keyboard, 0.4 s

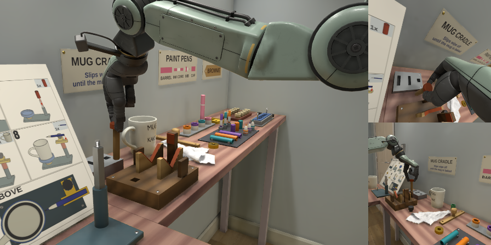R -154 154 625, -1 100 1, -41 -1 91, 10, tips 19 35 148, 21 77 150, 8 52 77, -14 50 68. Base. Camera 299, 1 23 97, 100 -3 0

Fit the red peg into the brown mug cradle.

> d43 f4 s56 x10
